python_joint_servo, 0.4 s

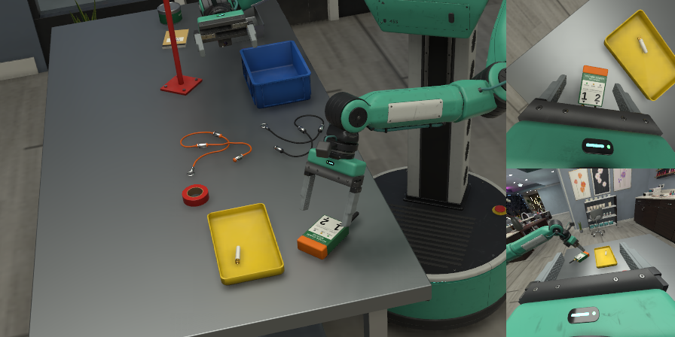R joints -14 62 24 130 -96 28 -10, 534 -357 290, 84 54 -7, 54 -84 -2, 110. L joints 67 0 -54 56 -144 79 28, 809 -38 87, 44 -12 -89, -27 -96 -1, 92. Torso joints 609. Camera 1951 412 1077, -72 -38 -58, -40 91 -11
right.servo_j([-0.253, 1.076, 0.424, 2.276, -1.668, 0.481, -0.174])
right.gripper.move(0.110)
left.servo_j([1.162, -0.008, -0.941, 0.983, -2.508, 1.384, 0.493])
left.gripper.move(0.092)
torso.move(0.609)

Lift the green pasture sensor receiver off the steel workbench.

right.servo_j([-0.251, 1.077, 0.426, 2.275, -1.666, 0.481, -0.174])
left.servo_j([1.175, -0.005, -0.973, 0.962, -2.480, 1.352, 0.499])
torso.move(0.608)
